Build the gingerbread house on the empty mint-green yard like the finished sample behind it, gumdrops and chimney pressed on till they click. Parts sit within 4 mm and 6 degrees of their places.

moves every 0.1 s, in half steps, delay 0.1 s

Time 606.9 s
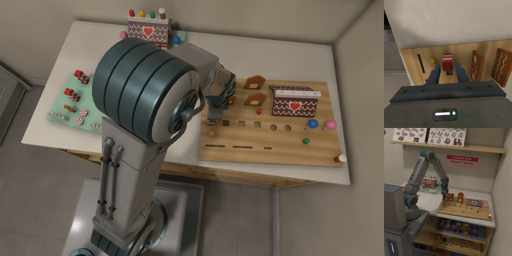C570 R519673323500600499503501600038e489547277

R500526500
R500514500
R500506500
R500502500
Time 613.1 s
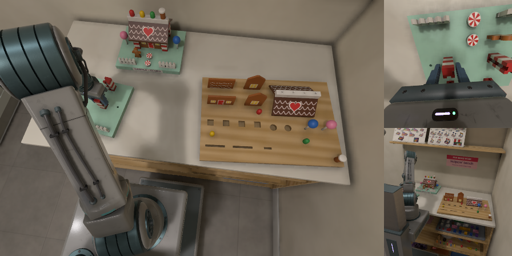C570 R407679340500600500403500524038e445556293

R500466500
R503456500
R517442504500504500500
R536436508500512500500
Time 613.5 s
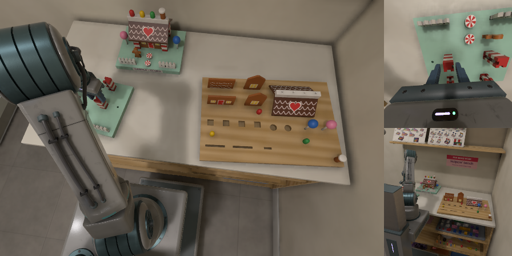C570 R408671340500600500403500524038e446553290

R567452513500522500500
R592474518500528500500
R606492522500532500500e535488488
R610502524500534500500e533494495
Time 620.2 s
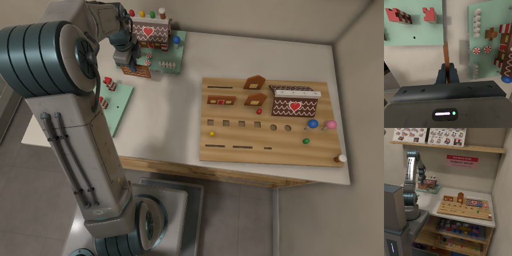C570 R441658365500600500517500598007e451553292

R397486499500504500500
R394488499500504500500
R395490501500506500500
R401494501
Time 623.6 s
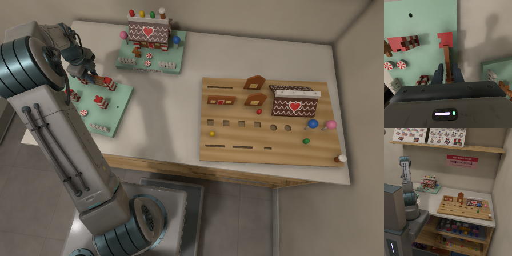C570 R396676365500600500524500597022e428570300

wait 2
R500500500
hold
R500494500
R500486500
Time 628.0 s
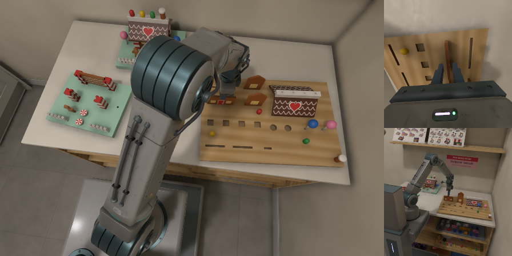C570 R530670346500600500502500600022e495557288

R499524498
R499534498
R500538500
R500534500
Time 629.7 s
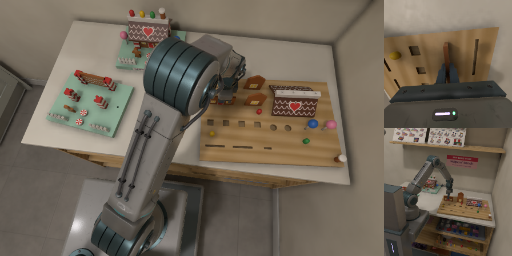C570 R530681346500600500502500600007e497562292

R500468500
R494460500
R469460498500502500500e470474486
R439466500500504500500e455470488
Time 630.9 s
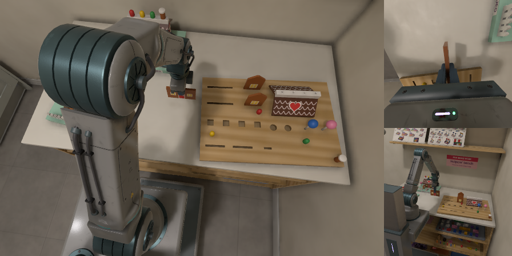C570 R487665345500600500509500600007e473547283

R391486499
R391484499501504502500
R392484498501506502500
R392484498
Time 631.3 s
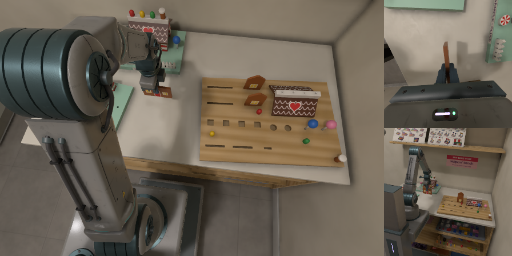C570 R463662344500600500513500599007e463544280

R394484499500504500500
R392484501500504500500
R391484499500506500500
R392484498e452504496
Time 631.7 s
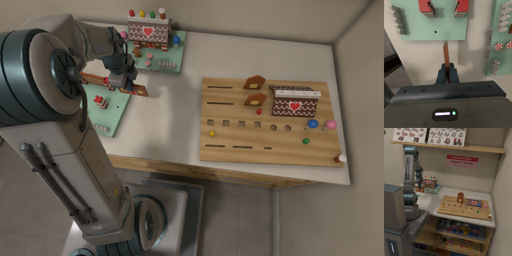C570 R440658344500600500516500599007e454544278

R392484498500504500500e451506498
R392486498498506501500e453510501
R391488499
R394490499500504500500
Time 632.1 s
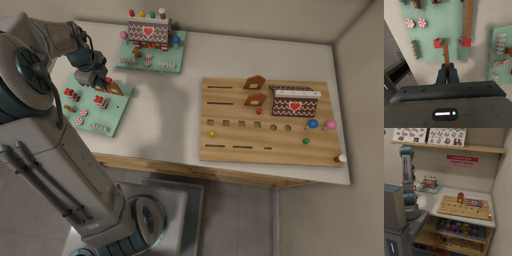C570 R417655344500600500520500598007e444545278

R397492499500504500500
R404498499501504502500
R425508499501504502500
R451516498
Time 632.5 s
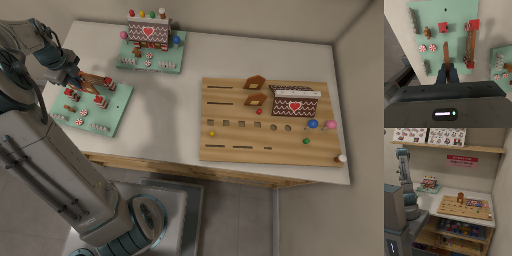C570 R396654344500600500523500597007e434549279

R476518500
R493514501
R500508500
R502504499
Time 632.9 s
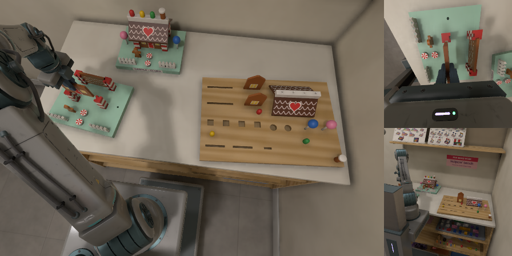C570 R391657344500600500524500597007e430552281

hold
hold
R501500502
hold
hold
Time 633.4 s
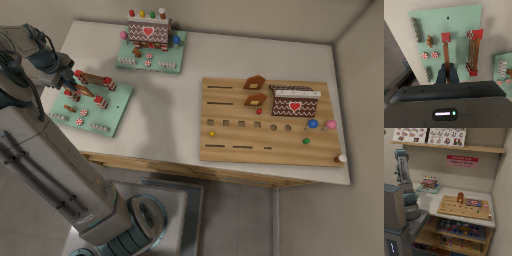C570 R391658344500600500524500597007e430552281

hold
R500504500
R500510500
R500514500
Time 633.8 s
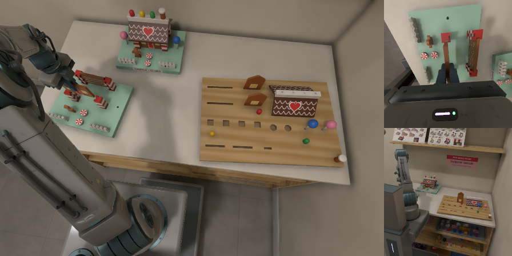C570 R391658344500600500524500597007e430552282

R502516499
R502526499
R500540500
R500548500
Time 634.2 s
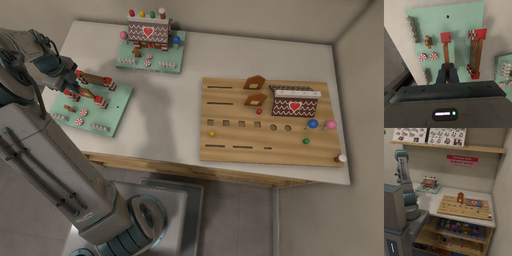C570 R391663344500600500524500597007e429553283

R500548500
R500544500
R500540500
R500528500
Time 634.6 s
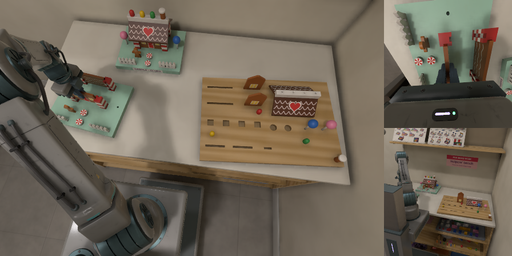C570 R391673344500600500524500597007e427558287

R500514500
hold
hold
R502500499500500500515
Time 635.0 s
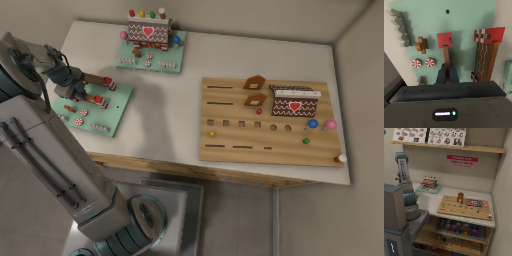C570 R391676344500600500524500597007e426560289

hold
R500500500
hold
hold
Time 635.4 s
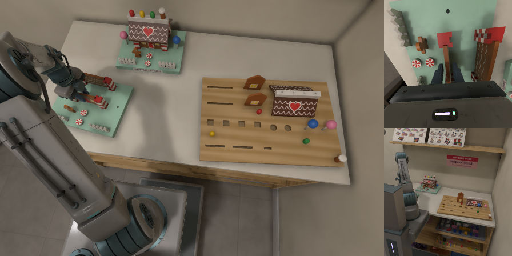C570 R391676344500600500524500597022e426560289

hold
R500492500
R500480500
R500466500
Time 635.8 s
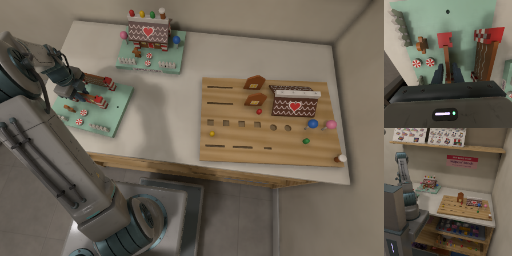C570 R391675344500600500524500597022e426559289

R506454500
R524446503
R546444505
R574454510500498500500
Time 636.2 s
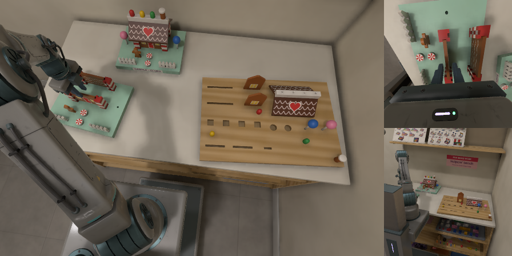C570 R394665344500600500524500597022e429555285

R595468513499496498500
R608482512499496498500e547478491
R611488513500496500500e546482492
R611494512500496500500
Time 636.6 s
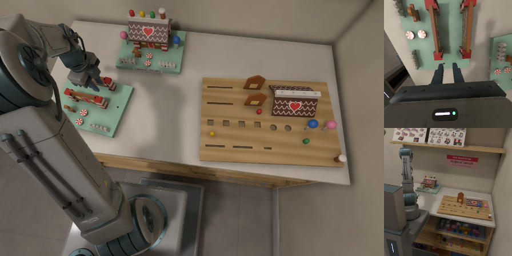C570 R415659346500600500521500598022e440549282

R611498512500496500500
R610500514500496500500
R610498514500496500500
R611500512500496500500
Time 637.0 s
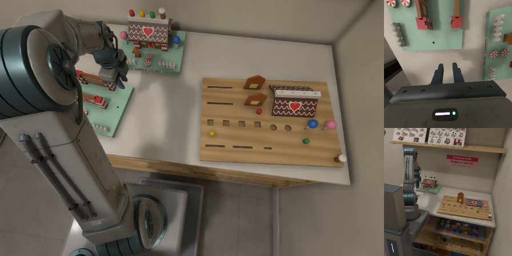C570 R438659349500600500518500598022e450546282

R611500512500496500500
R610498514499496498500
R610498514499496498500
R610500514500496500500
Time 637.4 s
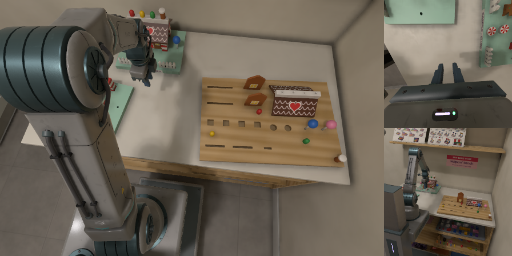C570 R462658352500600499515501599022e460546283

R611500512500496500500e539508511
R611498513502496499500
R610498514502496499500
R610500514
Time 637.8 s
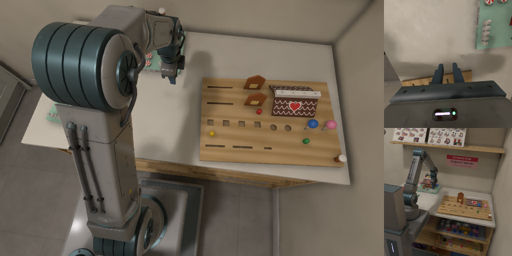C570 R485658355500600500512500599022e470548286

R610500514500496500500
R610500514
R611498512500496500500
R611500513500496500500
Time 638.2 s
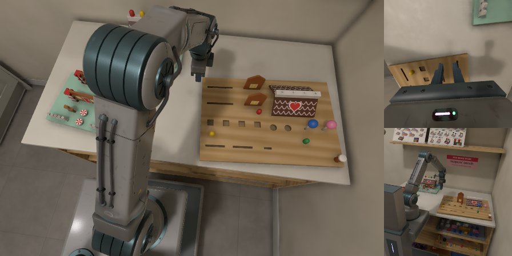C570 R509658358500600500510500600022e481552289

R608500512502496499500
R608500512502496499500
R610498514
R611500513500496500500
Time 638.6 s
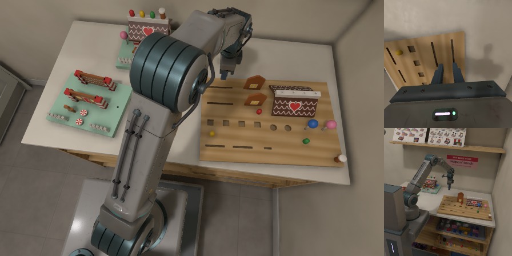C570 R532658360500600500507500600022e493559292

R610502514e552556521
R605504512500496500500
R597504511500496497500
R579508509
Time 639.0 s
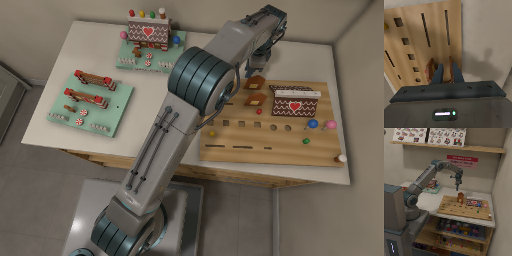C570 R555658363499600499504501600022e505571296

R555510505500498500500
R528512505
R508512503
R500508500502500499500
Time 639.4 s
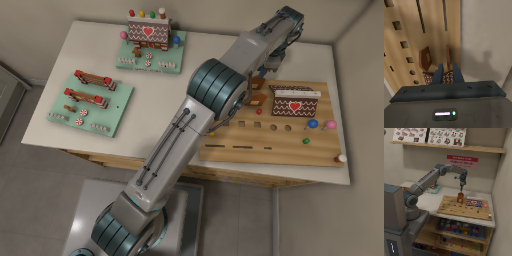C570 R566660365499600499503501600022e513581298

R499504498
R500502500
hold
hold
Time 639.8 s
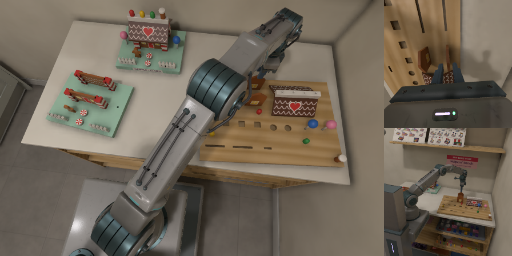C570 R566661365500600500503500600022e513581298

hold
R500512500
R501528502
R500540500
R500542500
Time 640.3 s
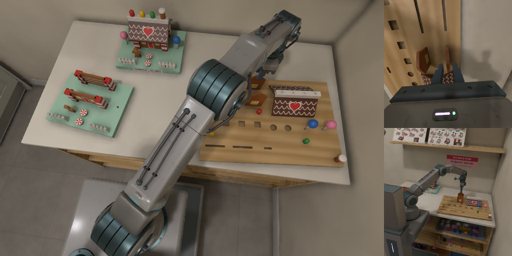C570 R566664365500600500502500600022e513583299

R500536500
R500530500
R500518500
hold
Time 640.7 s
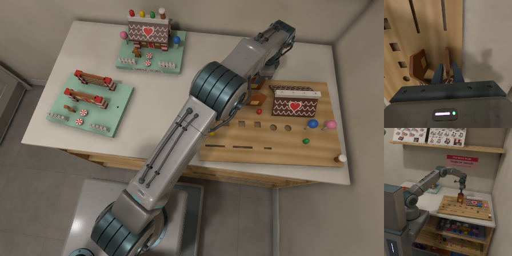C570 R566672365500600500502500600022e514586300

hold
R500500500500500500478
hold
hold
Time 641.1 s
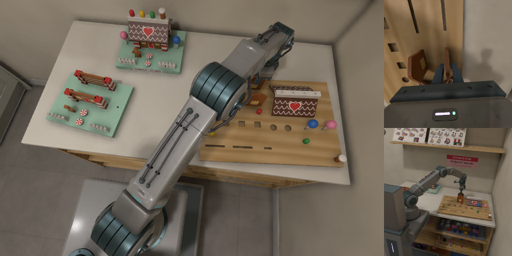C570 R566673365500600500503500600007e514586300

hold
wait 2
R500492500
R500482500
R500470500
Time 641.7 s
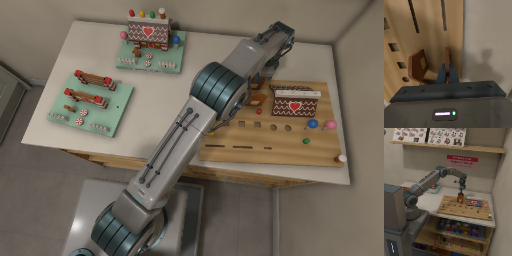C570 R566672365500600500503500600007e514586300

R496462498
R469462498500494500500
R435468498498486501500
R409474499500482500500
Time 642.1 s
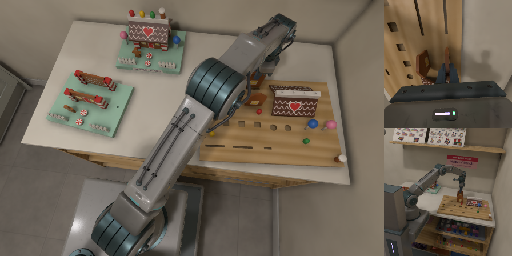C570 R561665364500600500500500600007e512581298

R397480497500478500500
R391482496500478500500
R391484496498478501500
R390486497498478501500
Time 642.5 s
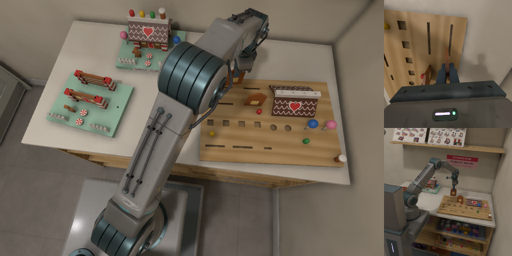C570 R539661364500600500484500599007e501567295

R391488496500476500500e444458487
R390488495500476500500
R391488496500478500500
R391488496500478500500
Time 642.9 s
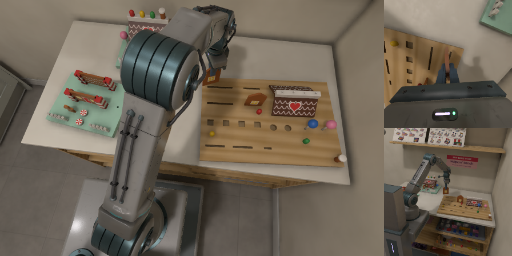C570 R516658363500600500467500594007e490558292

R390488497498478501500
R391488496498478501500
R391488496500478500500
R391488496500478500500
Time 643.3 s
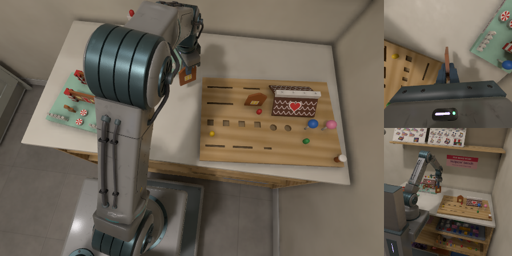C570 R492656362500600499452501588007e480553289

R390486497500476500500
R391488496498478501500
R391488496500478503500
R391488496501478502500
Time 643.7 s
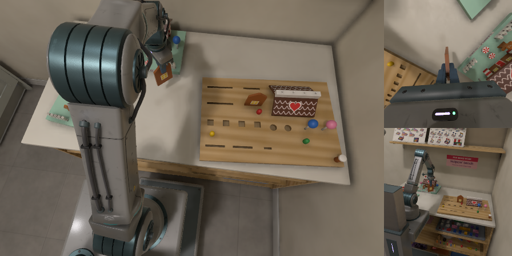C570 R469653361500600499438501578007e472550287

R391488496500478500500e453496498
R391488496500478500500
R390488497500476500500
R391486496500476500500
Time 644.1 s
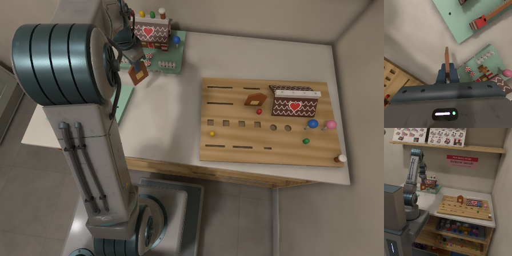C570 R445651361500600500426500567007e463549287

R391488496500478500500
R391488496501478502500
R391490496501478502500
R391488496500478500500
